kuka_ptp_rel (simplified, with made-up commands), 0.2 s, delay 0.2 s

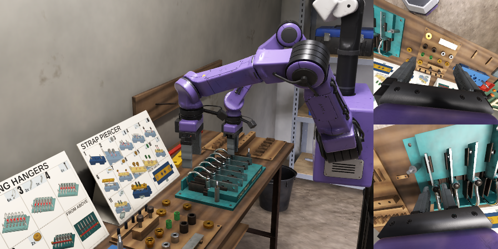R joints 150 -2 3 118 9 -36 24, 441 -227 82, 0 -1 -100, 20 98 -1, 30. L joints 163 29 14 103 -10 -82 44, 479 284 261, 0 0 -100, 0 100 0, 94. Torso joints 719. Base. Camera 177 1411 759, 26 -91 -32, -96 -26 -2

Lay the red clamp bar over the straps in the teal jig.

R: PTP_REL {A1 5.89, A2 4.55, A3 -3.99, A4 3.83, A5 -2.92, A6 -2.58, A7 -5.30}
L: PTP_REL {A1 -0.08, A2 -0.15, A3 0.11, A4 -0.07, A5 0.08, A6 -0.03, A7 0.09}
